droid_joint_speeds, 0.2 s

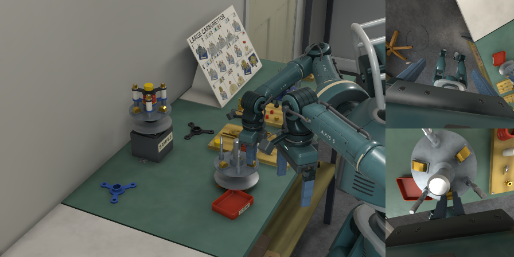R joints 81 113 -94 138 -97 80 -109, 221 -414 113, 0 0 -100, -71 -70 0, 15. L joints 133 32 -95 106 130 -97 75, 340 93 393, 0 0 -100, 0 -100 0, 110. Torso joints 430. Base. Camera 867 1052 1198, -25 -82 -52, -95 31 -2

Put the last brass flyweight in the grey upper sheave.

[-0.01, 0.00, -0.01, 0.00, -0.01, -0.01, 0.01, 0.92, 0.00, 0.00, 0.00, 0.00, 0.00, 0.00, 0.00, 0.00, 0.000, 0.000, 0.000, 0.00]
